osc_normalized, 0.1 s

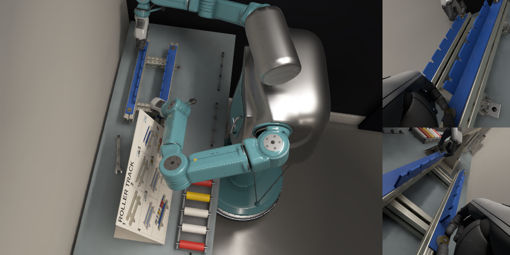R 525 -379 862, 0 0 -100, 20 98 0, 8, tips 17 30 107, 18 63 108, 6 43 74. L 427 -35 862, 1 1 -100, -79 61 0, 1, tips 17 -34 106, 18 -58 108, 7 -44 68. Base. Camera 337 710 2365, -2 -42 -91, -100 -4 4

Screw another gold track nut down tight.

[0.000, 0.000, 0.000, 0.000, 0.000, 0.000, 0.83, 0.000, 0.000, 0.000, 0.000, 0.000, 0.000, 0.000, 0.000, 0.000, 0.003, 0.000, 0.002, -0.001, 0.001, -0.034, 1.00, 0.000, 0.007, 0.004, 0.000, 0.000, 0.000, 0.000, 0.000, -0.006, 0.000, 0.000, 0.000]
